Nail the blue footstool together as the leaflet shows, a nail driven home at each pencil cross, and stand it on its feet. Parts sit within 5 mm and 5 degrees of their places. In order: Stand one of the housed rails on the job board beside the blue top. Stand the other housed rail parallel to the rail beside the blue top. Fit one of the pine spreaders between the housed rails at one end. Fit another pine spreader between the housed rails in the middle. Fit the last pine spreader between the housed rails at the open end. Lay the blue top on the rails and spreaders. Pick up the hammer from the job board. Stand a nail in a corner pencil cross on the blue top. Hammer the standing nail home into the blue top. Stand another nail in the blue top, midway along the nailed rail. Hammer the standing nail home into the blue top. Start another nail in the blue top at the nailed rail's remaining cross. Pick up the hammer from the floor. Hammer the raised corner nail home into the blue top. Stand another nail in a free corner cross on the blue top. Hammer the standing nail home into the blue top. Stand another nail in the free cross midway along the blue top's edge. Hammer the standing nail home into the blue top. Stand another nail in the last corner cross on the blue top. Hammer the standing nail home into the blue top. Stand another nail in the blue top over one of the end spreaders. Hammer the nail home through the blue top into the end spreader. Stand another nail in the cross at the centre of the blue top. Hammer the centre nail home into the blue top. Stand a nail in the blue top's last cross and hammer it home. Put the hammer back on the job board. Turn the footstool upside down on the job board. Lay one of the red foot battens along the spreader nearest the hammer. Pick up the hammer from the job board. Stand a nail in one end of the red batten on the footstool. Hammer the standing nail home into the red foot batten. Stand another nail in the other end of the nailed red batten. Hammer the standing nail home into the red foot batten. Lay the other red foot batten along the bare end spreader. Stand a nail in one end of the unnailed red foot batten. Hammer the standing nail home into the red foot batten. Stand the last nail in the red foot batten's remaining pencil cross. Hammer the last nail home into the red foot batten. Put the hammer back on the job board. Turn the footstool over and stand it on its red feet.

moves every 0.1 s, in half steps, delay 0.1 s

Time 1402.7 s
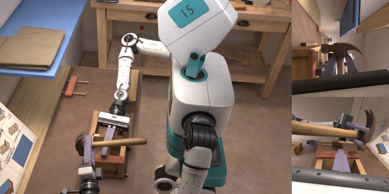C542 R473755443478532408403499523000e496710576 L461725447490474596494404474030e540757370

L510424491512502519500e484502509
L494614514478500469500e522494485
L483736526453500437500e532484469
L495572506488500481500e512496490
